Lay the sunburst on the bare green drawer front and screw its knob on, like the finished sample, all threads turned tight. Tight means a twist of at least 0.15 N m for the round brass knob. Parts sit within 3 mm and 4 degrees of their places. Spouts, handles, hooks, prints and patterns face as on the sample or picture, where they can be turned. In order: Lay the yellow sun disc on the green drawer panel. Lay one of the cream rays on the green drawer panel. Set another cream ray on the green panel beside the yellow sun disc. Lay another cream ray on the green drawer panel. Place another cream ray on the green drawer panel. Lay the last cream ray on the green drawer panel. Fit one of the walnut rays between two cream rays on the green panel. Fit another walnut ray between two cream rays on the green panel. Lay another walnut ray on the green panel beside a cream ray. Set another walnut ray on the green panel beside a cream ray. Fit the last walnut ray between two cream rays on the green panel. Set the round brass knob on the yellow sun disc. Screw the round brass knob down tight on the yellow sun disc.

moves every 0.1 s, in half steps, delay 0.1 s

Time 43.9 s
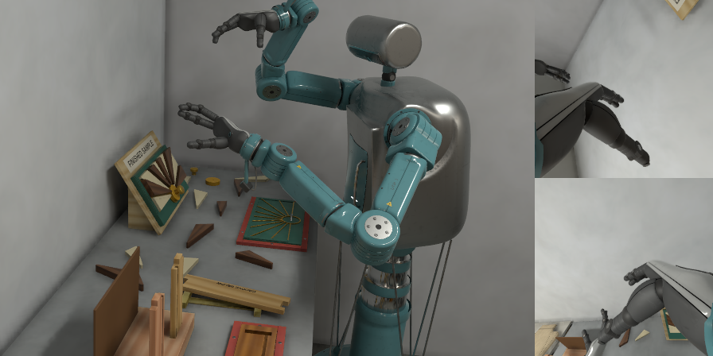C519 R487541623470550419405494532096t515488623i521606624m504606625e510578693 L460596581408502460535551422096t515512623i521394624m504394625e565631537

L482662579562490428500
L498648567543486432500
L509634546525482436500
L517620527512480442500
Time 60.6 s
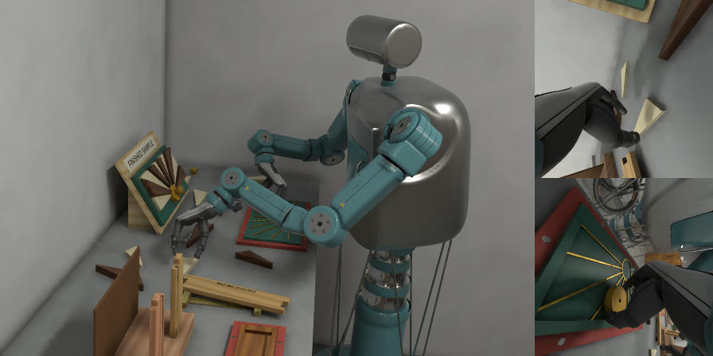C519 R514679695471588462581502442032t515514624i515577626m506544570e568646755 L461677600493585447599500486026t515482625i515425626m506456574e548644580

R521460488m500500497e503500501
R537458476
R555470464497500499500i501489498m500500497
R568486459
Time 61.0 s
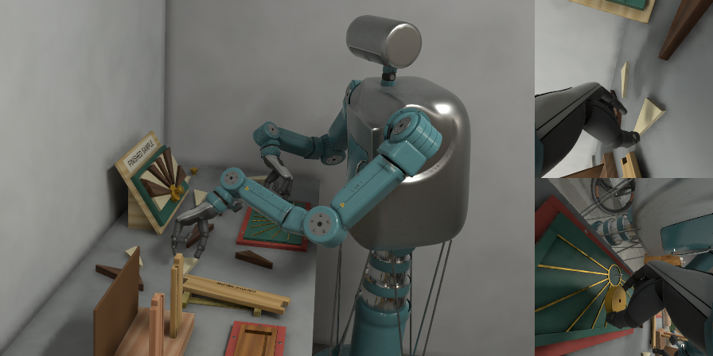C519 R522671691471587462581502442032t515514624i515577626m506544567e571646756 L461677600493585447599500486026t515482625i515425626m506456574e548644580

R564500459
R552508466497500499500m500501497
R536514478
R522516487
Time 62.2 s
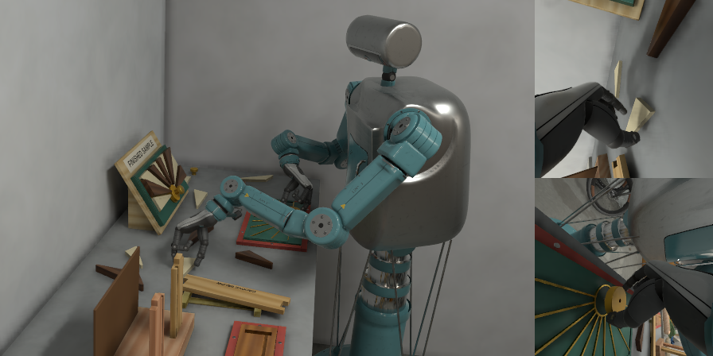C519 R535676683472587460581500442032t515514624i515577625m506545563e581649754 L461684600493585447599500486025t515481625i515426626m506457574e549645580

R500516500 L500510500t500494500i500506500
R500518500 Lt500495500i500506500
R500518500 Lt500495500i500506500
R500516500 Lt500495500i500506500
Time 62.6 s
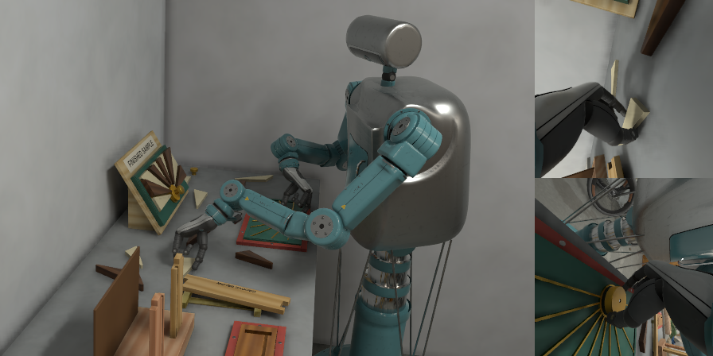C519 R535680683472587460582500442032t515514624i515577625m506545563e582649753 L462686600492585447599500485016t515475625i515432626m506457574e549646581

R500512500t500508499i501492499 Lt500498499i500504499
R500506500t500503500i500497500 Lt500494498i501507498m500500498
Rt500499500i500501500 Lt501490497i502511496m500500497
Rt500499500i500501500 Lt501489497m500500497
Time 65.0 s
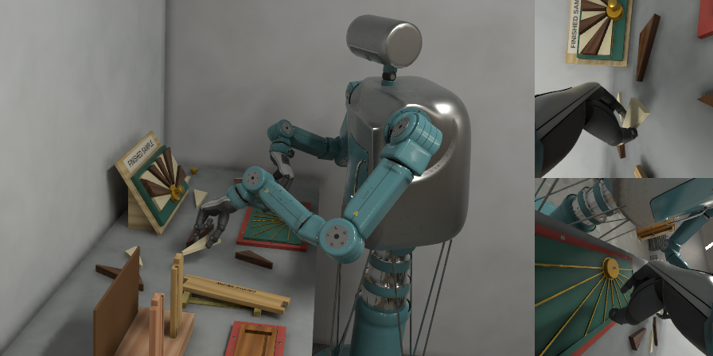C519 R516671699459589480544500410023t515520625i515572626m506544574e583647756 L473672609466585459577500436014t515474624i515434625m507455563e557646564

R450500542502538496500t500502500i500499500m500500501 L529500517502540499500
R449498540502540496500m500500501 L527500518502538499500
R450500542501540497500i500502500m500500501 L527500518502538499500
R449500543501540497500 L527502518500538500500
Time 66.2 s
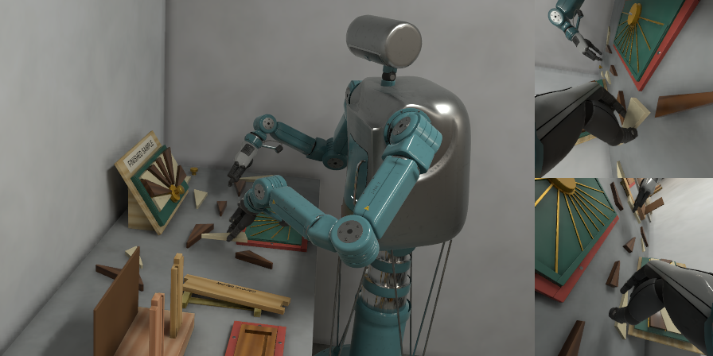C519 R483671727465593515459500409021t515522625i515571625m506544575e572649752 L490672622448586500500500400014t515474624i515434625m507455563e559635545

R448500541499540498500 L526500517500538500500
R448500541499540498500e463504481 L527500518500540500500
R449498543499538498500e460502480 L526500519500540500500
R449500543498538497500 L526500519501540497500
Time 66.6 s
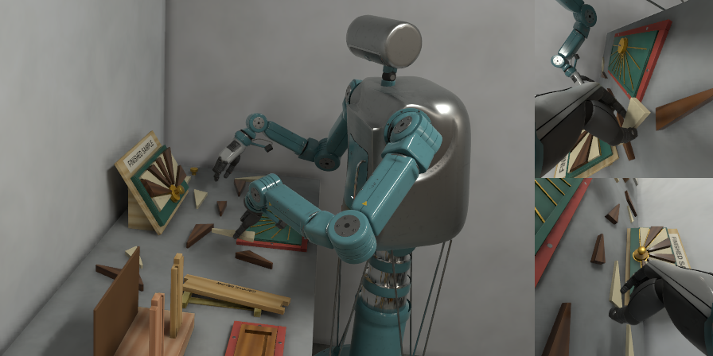C519 R472671737473594523435500424021t515522625i515571625m506544575e564649749 L496672627450586515471500404014t515474624i515434625m507455563e557632544

R449500543499538498500 L526500519501538497500
R447500544499538498500 L526500519500538500500
R446498542499540498500 L525500518500540500500
R448498541497540499500 L523500519500540500500
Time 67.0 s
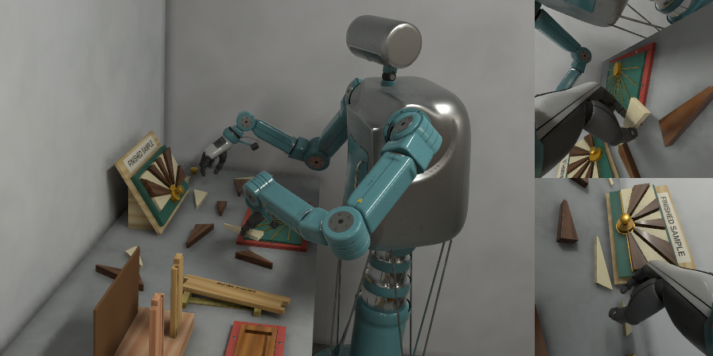C519 R460671746483594528416500446021t515522625i515571625m506544575e555648745 L502672632457586528445500417014t515474624i515434625m507455563e553632547

R449500543497538499500 L523500519499538498500
R447500544497538499500 L526500519499538498500
R447500544497538499500 L526500519500540500500
R447506544498538501500 L524500521500540500500
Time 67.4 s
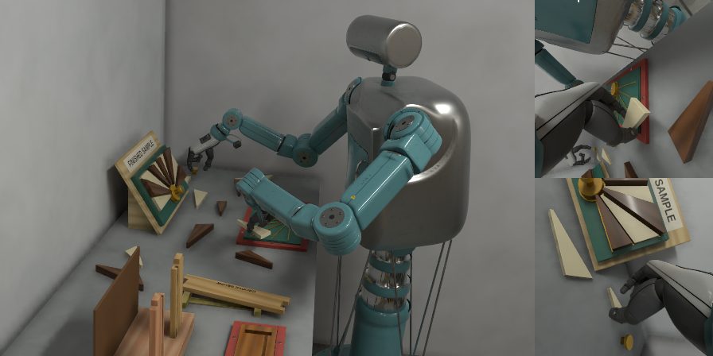C519 R449671755492595529404500472021t515522625i515571625m506544575e544643742 L508672636468586540423500436014t515474624i515434625m507455563e549631552

R450512542498538501500 L523500519500538500500
R460526534498530501500 L523500519497538499500
R472534524500520500500 L524500521497538499500
R485524514500510500500 L524500521500540500500
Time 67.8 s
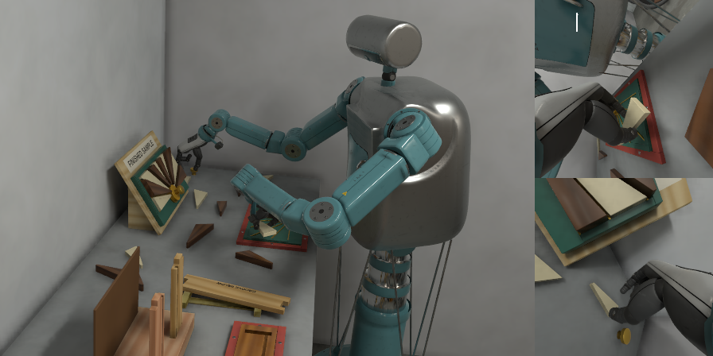C519 R441676763499596529400500495021t515522625i515571625m506544575e535638738 L513672641480586546408500461014t515474624i515434625m507455563e544631558

L524500521500540500500
R500502500 L524500521499538498500e473490537
L524500521499538498500
L522502522500538500500
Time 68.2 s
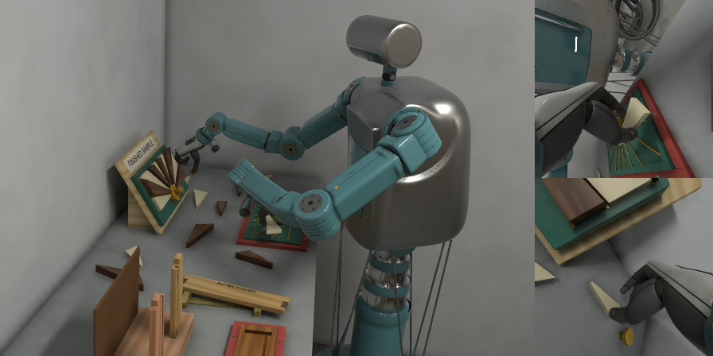C519 R440677763499596528400500496021t515522625i515571625m506544575e534638738 L519672645495586550401500489014t515474624i515434625m507455563e538629566

L525506522498538501500t502489497
L524514521498538501500
L521522520500538500500
L517528516500528500500
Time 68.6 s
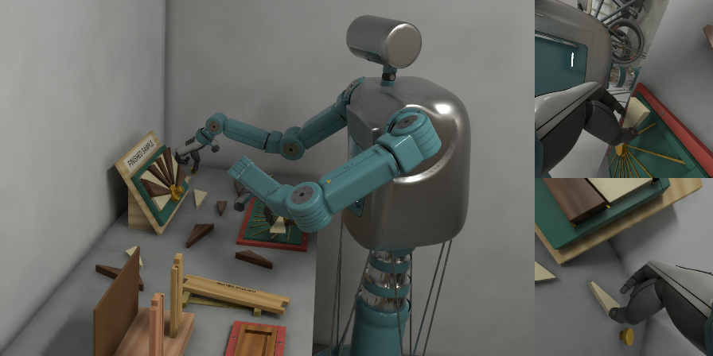C519 R440677763499596529400500496021t515522625i515571625m506544575e534638738 L525675650509586549402500518014t516474624i515434625m507455563e535629576

L511530510500516500500
L505520504
hold
hold
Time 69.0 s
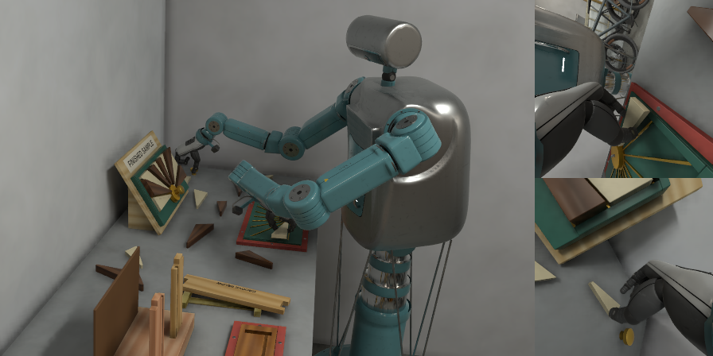C519 R440677763499596528400500496021t515522625i515571625m506544575e534638738 L526679651513586549403500525014t516474624i515434625m507455563e535630580

hold
R498518501500502500500 L501508502498502501500
R497536502 L499514503498504501500
R497538499 L500512504
R499528498t500504500i500498500 L502508503
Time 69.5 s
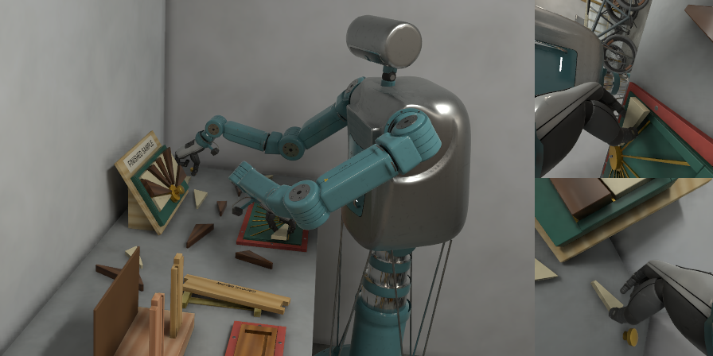C519 R440682764499596528400500497021t515522625i515571625m506544575e534638737 L526681652513587548404500527014t516474624i515434625m507455563e535631581

R500518500t500506500i500496500 L502506508t500489498
R500512500 L504502514
Rt500505500i500496500 L504502519
Rt500505500i500496500 L505502516
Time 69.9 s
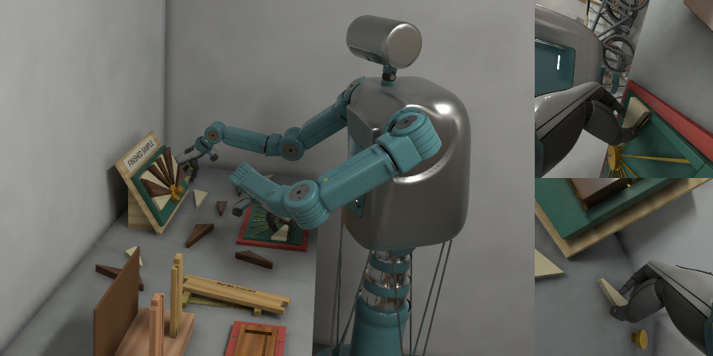C519 R440686763499596528400500497014t515527625i515568625m506544575e534638737 L527681654513587548404500527014t515474624i515434625m507455563e535631583

Rt500505500i500496500 L504502514
Rt500505500i500496500 L502502511503500501500
Rt500502499i500499499
Rt501505498i501495499m500500498 L500500500502500499500t500492498i501508499
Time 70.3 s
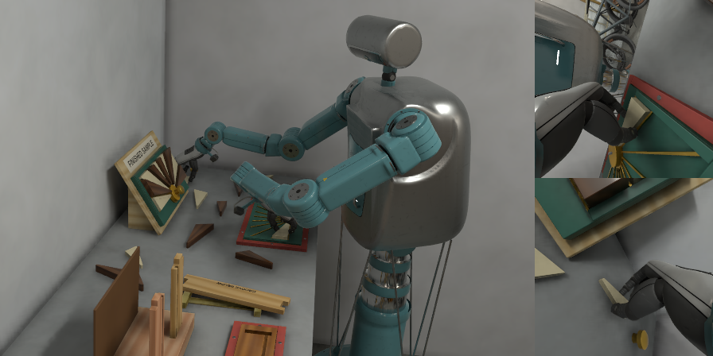C519 R440685763499596528400500497009t515531625i515566626m506544575e534638737 L527682656513586549404499527014t516474624i515434625m507455563e535631585

Rt501509497i501491498m500500497 Lt500497500i501503500
Rt501507498i501493498 Lt500501500i500500499
Rt500503499i500496499m500500497 Lt500502500i500499499
Rm500500497 Lt500502500i500498500
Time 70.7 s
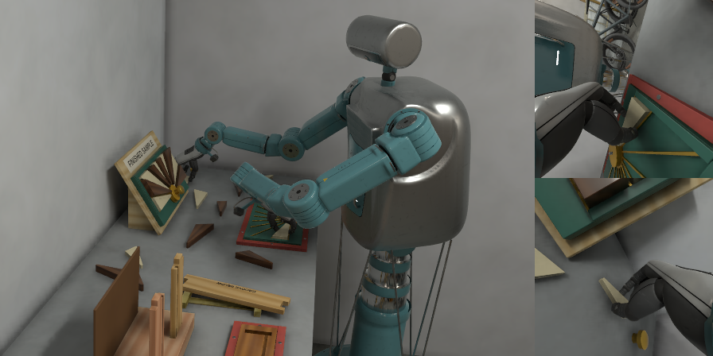C519 R440686763499596528400500497008t515531624i516565625m506544572e534638737 L527682656513586549404500527016t516475625i515433625m507455563e535631585

Rt500504499m500500497 Lt500502500i500498500
Rm500500497 Lt500504500i500496500m500500502
Li500496500m500501506
Lm500502507
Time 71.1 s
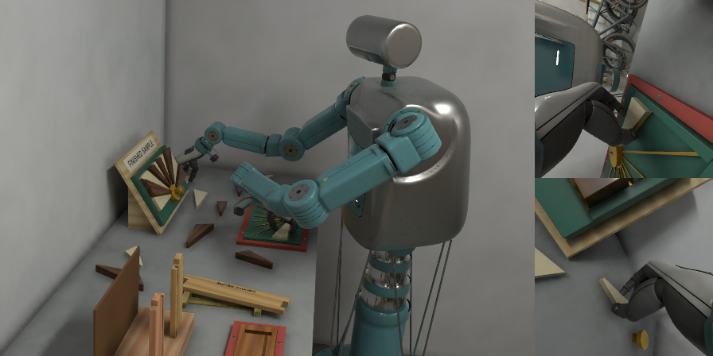C519 R440686763499596528400500497009t515531624i515565625m507544568e534638737 L527682656513586549404500527021t516478625i515430625m507455564e535631585

Li500498500m500501507
R500496500 Lm500500505
R502482499 Lm500499504
R505464497500498500500 L500496500t499500500
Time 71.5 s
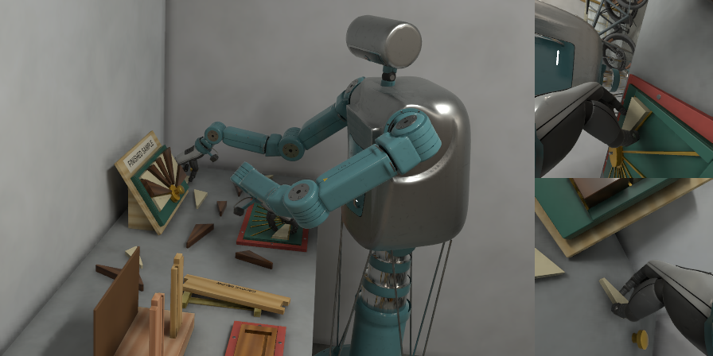C519 R440685763499596529400500497009t515531624i515565625m507544568e534638737 L527682656513586549404500527023t516480624i515427625m507457572e535631585

R517448485500490500500 L500484500
R534440470500484500500 L499470498
R555454453502474499500m500500499 L496458489501492502500e492484472
R570474439502468499500t501506499i501495499 L490452476501482502500
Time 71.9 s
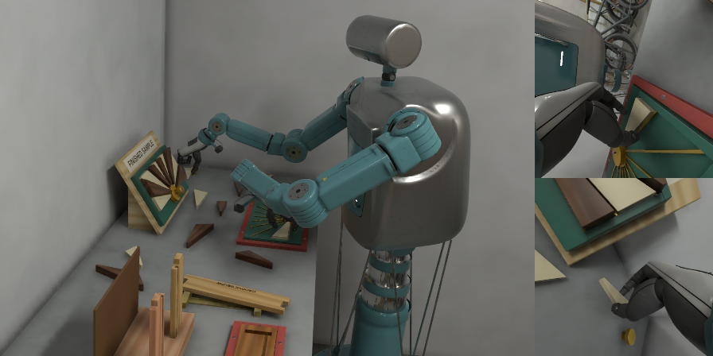C519 R445674759496596529401499488009t515531624i515565625m507544568e541643740 L527677656513586549404499526024t515480624i515427625m507456574e534629582

R577490430500464500500i501494498m500501498e570542504 L485462464500472500500
R577498430500462500500t501508498i501492498m500500497 L483474456500466500500
R575502431500462500500i501491498m500500497 L481486453498462501500
R573502431499462498500t500510497m500501498 L478492452499462503500
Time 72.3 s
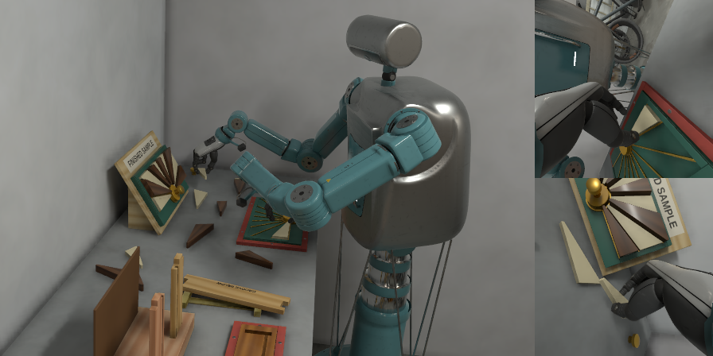C519 R461671744488595528407499462008t515531624i515565625m507544565e556651741 L523670648501586550400498505024t515480624i515427625m507456574e537628568

R571502432499462498500m500501498 L478494452499462503500
R569502433502462499500i501490497 L481494453500462500500
R566502432502462499500t501509498 L481494453500462500500
R562502432499462498500 L479496454498464501500
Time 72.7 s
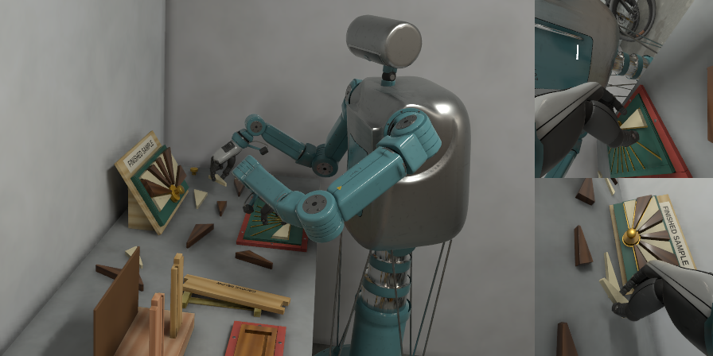C519 R476672730481595524422500438008t515532624i515565625m507545563e568653743 L519668637486587548403497476024t515480624i515427625m507456574e544629555

R557502433499462498500e535506500 L478494455498464501500
R556502434500462500500e529506499 L479494454498462501500
R553500433500462500500t501509498i501492498 L479494454498462501500
R550500435500464500500t501508498i501493498 L479494454498462501500
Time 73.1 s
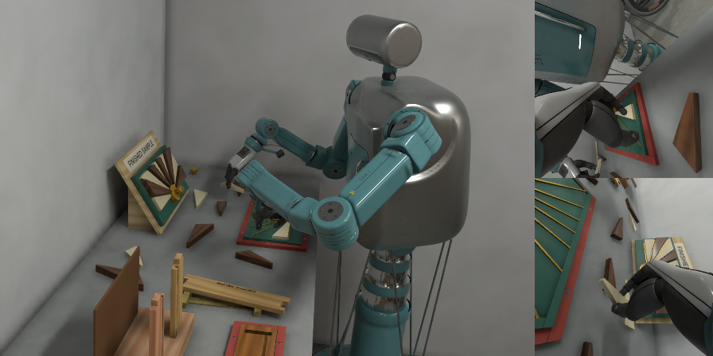C519 R488672715474595518442500419008t515531624i515564625m507545563e575654744 L514667627472587541413496450024t515480624i515427625m507456574e551627545

R547500434499464498500t501507498i501494498 L479496454498462501500
R544500434499462498500t501505499i501495499m500500501 L479494454498462501500e532482460
R541500436500462500500i501496499m500499502 L478494455498464501500
R539502437498464501500t500504499m500499503 L479494457498464501500
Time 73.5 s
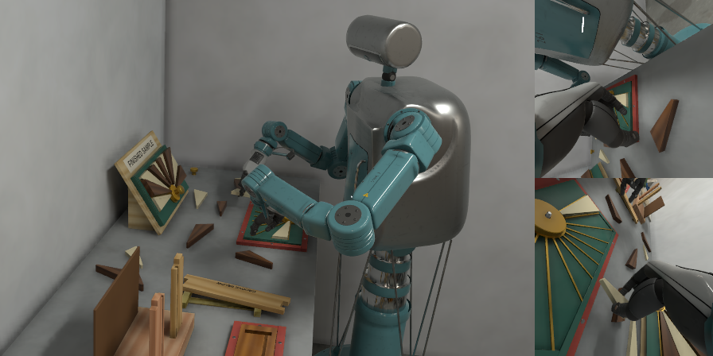C519 R498672701471595511466500406009t515531624i515565625m507545563e576654745 L509666617462587530431495428024t515480624i515427625m507456574e558624537

R537502438498464501500e495504491 L479496457498462501500
R536506439500462500500m500500502e490506487 L478494455498462501500
R530514442500466500500 L477494453498462501500
R526524450500470500500 L478494455497464499500
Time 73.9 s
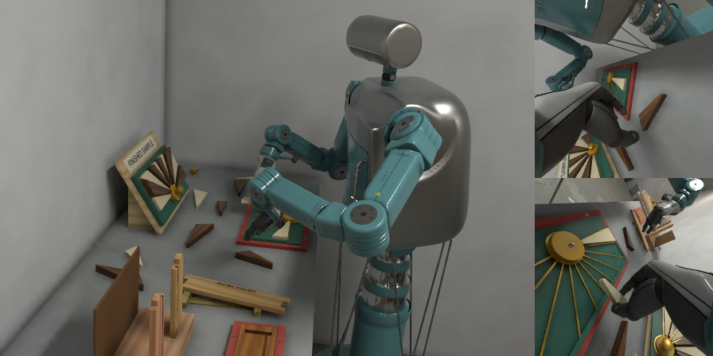C519 R506673687468595503493500400009t515531624i516565625m507544566e575655743 L504665607455587517454493412024t515480624i515427625m507456574e564621531

R517530466500480500500 L480494459497464499500
R509528483499490498500 L480496463498468501500
R503518493 L488498477498480501500
hold
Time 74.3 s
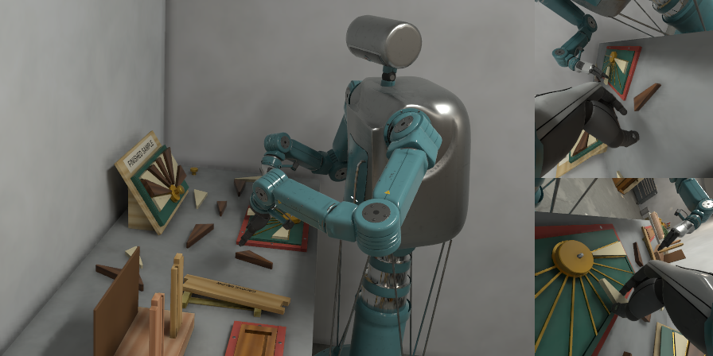C519 R509678681468595498506500400009t515531624i516565625m507544566e575656742 L499664598452588504477492403024t515480624i515427625m507456574e568619528

hold
R501500502
R501502502 L500500500
R500508504499502503500
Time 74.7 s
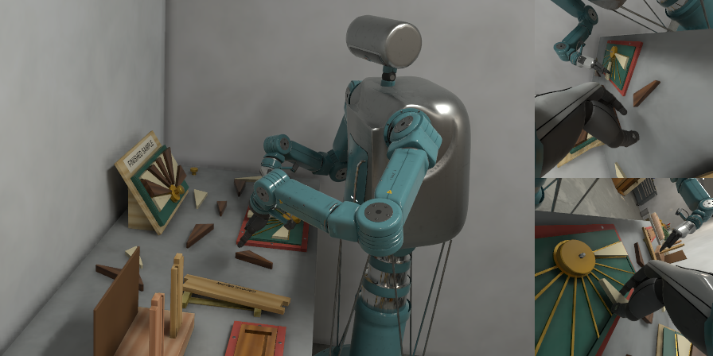C519 R509679681468595498506500400009t515531624i516565625m507544566e575656742 L499664597452588503478491403024t515480624i515427625m507456574e568619528

R501512506
R503512505498502501500
R504510502
R509504499
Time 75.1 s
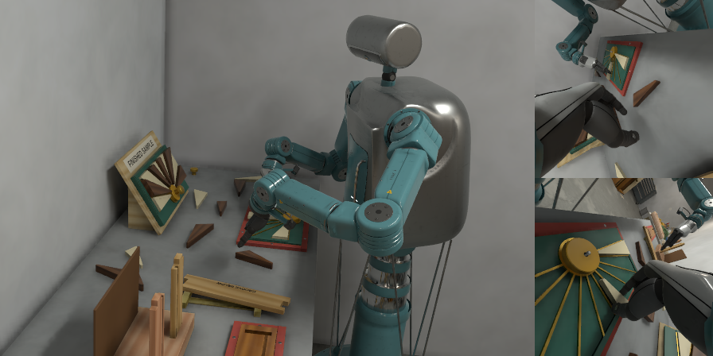C519 R509681681467594498504499400009t515531624i515565625m507544566e578656742 L499664597452588503478491403024t515480624i515427625m507456574e568619528

R516504500t501506499i501495499
R517502501i501494499
R517502501t501505499i500495499
R513502502502500499500t501505499i500494499
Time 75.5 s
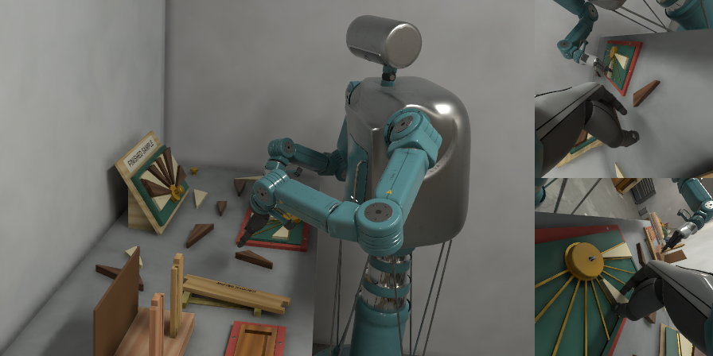C519 R512681682467594498504499400008t515532625i516565625m507544566e581655743 L499664597452588503478491403024t515480624i515427625m507456574e568619528

R510502501501500497500t502507498i501493498m500500499
Rt501506498m500500498
R500500500501500497500t501503499i501496499m500500499
Rt500501500i500499500
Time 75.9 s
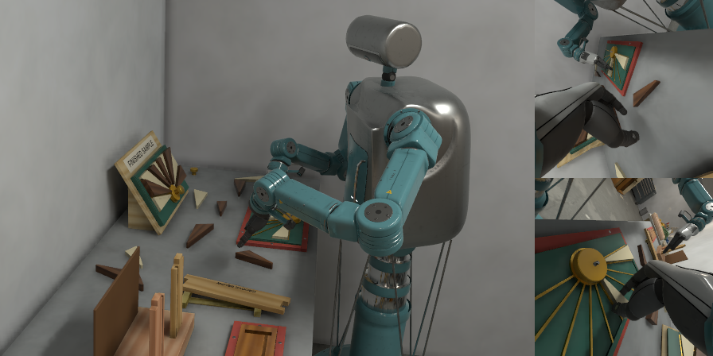C519 R514682682468595498504499400008t515532624i515565625m507544565e581655743 L499664597452588503478491403024t515480624i515427625m507456574e568619528

Rt500499500i500501500m500500501
Rt500499500i500502500
Rt500498500i500502500m500500501
Rt500497500i500503500
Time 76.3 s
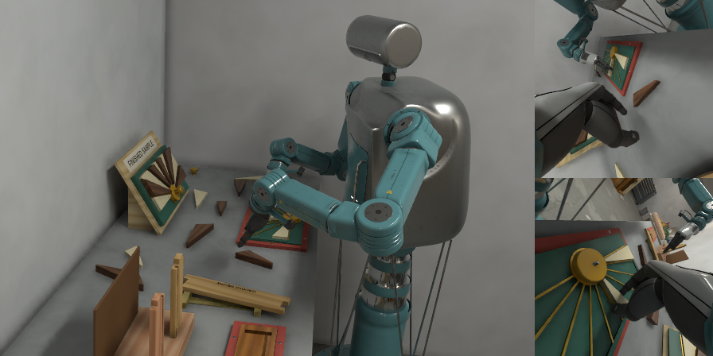C519 R514682682469595498504500400011t515530624i515567625m507544566e581655743 L499664597452588503478491403024t515480624i515427625m507456574e568619528

Rt500494500i499504500m500500502
Ri500502500m500499505
Rm500500506
Rm500500505
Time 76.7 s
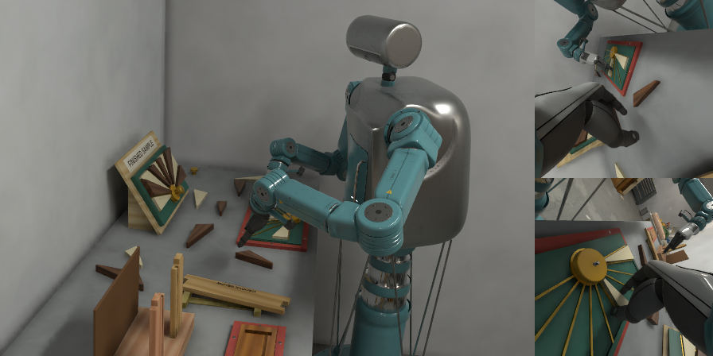C519 R514682682469595498504500400017t514525624i515570625m507543569e581655743 L499664597452588503478491403024t515480624i515427625m507456574e568619528

hold
Rt501500500m499500502
R500496500
R500484500m500500502e497502495
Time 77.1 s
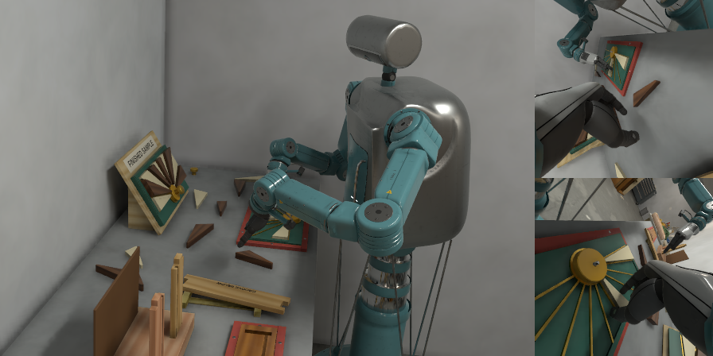C519 R514681682469595498504500400018t515524624i515570625m506544573e581655743 L499664597452588503478491403024t515480624i515427625m507456574e568619528

R497470499m500500501
R486458499498508501500
R473456502499516503500
R480472502
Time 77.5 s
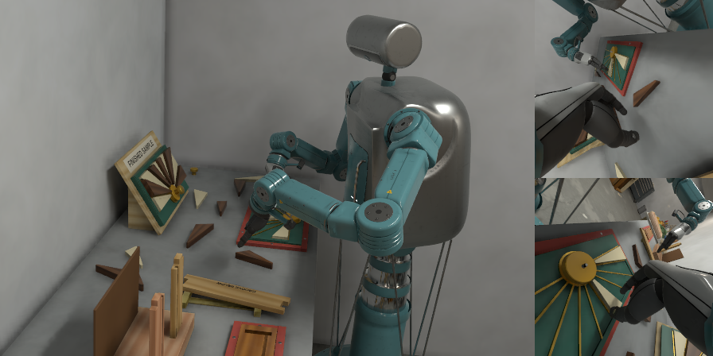C519 R511674682468595500499499400018t515524624i515570625m506543574e577656742 L499664597452588503478491403024t515480624i515427625m507456574e568619528

hold
R500500500500502500500
R500500500
hold
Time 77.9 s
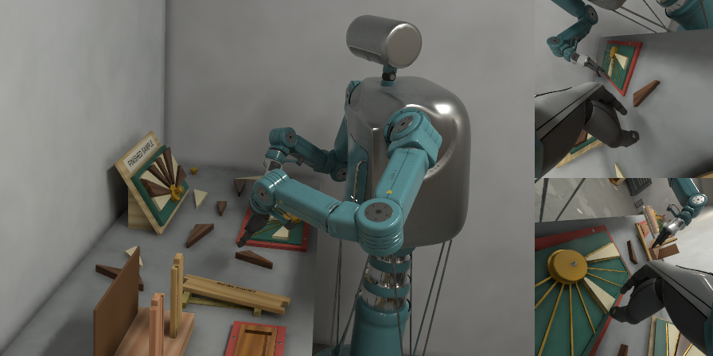C519 R510672682468595501496499400018t515524624i515570625m506543574e576656742 L499664597452588503478491403024t515480624i515427625m507456574e568619528

B500500499
B498499489
B494498472
B491497456
B489497447
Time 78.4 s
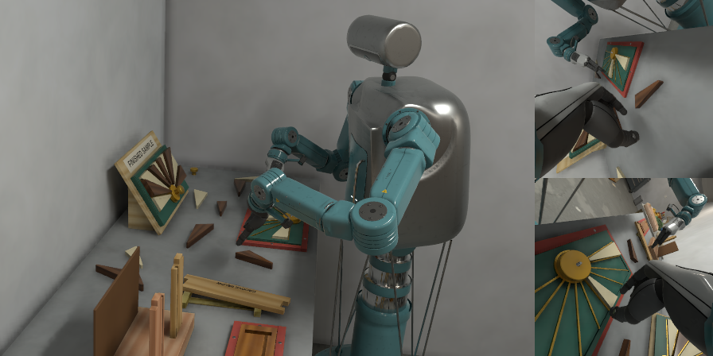C519 R513672688468595502491499400018t515524624i515570625m506543574e586656745 L498664604452588506472492404024t515480624i515427625m507456574e561619532

B489497447
B491498456
B495499473
hold
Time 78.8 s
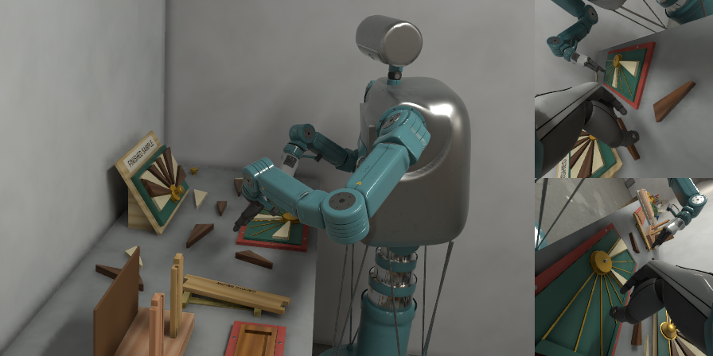C519 R524672704468595507476499403018t515524624i515570625m506543574e602656749 L496664623454588513459491409024t515480624i515427625m507456574e549619541

hold
hold
hold
hold
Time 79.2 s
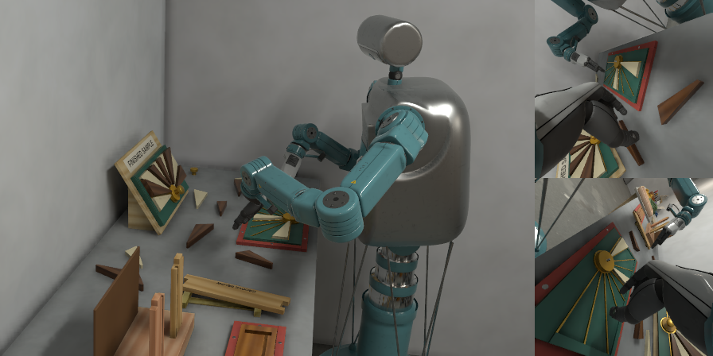C519 R524672704469595507476499403018t515524624i515570625m506543574e601656748 L496664623454588513458491410024t515480624i515427625m507456574e549619541

R478494506501514502500t500498500i500501500
R454490514502528503500t500492500i500507500
R442492516501536506500t500487500i500512500
R439496516502538508500t500483500i500517500
